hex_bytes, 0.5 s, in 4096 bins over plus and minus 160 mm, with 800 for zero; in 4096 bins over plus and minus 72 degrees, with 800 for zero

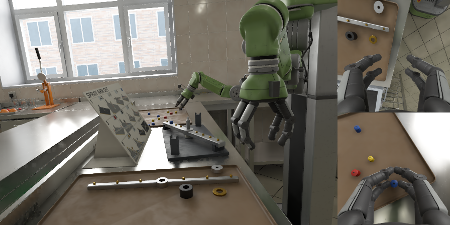R 53 290 1590, -57 79 22, 36 1 93, 0, tips 18 -6 147, 18 7 147, -18 16 146, -18 -15 147. L 201 178 487, 0 100 0, 99 0 15, 55, tips 19 36 146, 18 -35 146, -18 -36 146, -18 35 146. Base. Camera 327, -1 20 98, 100 7 0

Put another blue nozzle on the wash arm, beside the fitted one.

A45437645800800800FFF8007E680E80082F80F80084180D8007D080D8068007FD80080080090F800800800800800800800800800800800800800800800
